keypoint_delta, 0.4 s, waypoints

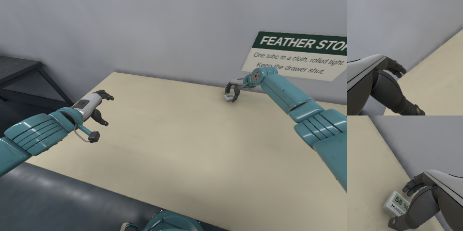R 339 442 545, -1 100 3, -15 -3 99, 65, tips 15 7 125, 21 87 125, 4 87 125. L -262 333 318, 2 87 48, -5 48 -87, 90, tips 15 6 124, 21 -99 125, 4 -99 125. Base. Head 0 49. Camera 1269, 0 75 66, 100 0 0

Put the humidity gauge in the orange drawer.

R501510500500500496499500505t500499500i500500500m500499500 L500500500t500500500i500500500m500500500 B500500500
